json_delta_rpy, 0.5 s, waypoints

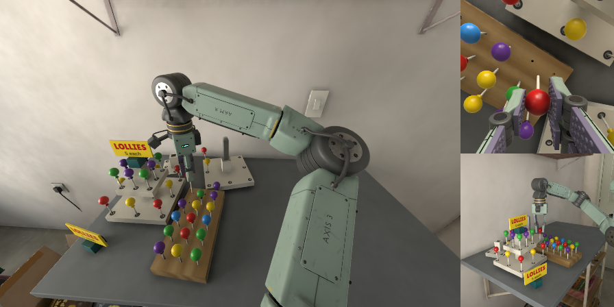R 531 302 157, 0 0 -100, 69 73 0, 23. Base. Camera 238 35 471, 77 33 -54, 39 -92 0

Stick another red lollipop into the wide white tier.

{"arm": {"position": {"x": 76.3, "y": -18.2, "z": -7.5}, "rotation": {"roll": -0.2, "pitch": -0.2, "yaw": -11.8}, "grip": 0.15}, "base": {"forward": -0.2, "left": 0.0, "turn_left": 0.0}}
